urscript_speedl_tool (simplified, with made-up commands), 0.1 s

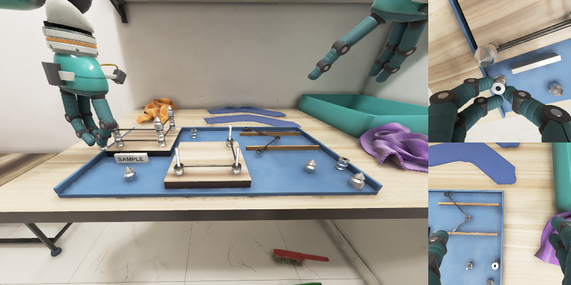R 282 8 332, -4 89 46, 100 0 9, 126, tips 0 -74 146, 12 71 147, -12 71 147. L -239 127 265, -12 99 -4, 92 10 -38, 4, tips 0 12 145, 12 -15 147, -12 -3 144. Base. Head -1 28. Camera 202, 0 46 89, 100 0 0

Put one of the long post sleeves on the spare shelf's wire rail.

right: speedl(in_tool([0.000, 0.000, 0.000, 0.00, 0.00, 0.00]), a=5)
right: rq_move(1)
right: set_thumb([0.000, 0.044, 0.001])
right: set_index([0.000, -0.058, 0.002])
right: set_middle([0.000, -0.051, 0.002])
left: speedl(in_tool([0.000, -0.001, -0.020, 0.00, 0.00, 0.00]), a=5)
left: rq_move(255)
left: set_thumb([0.000, 0.000, 0.000])
left: set_index([0.000, 0.000, 0.000])
left: set_middle([0.000, 0.000, 0.000])
set_base([0.000, 0.000, 0.00])
set_head([0.00, 0.00])
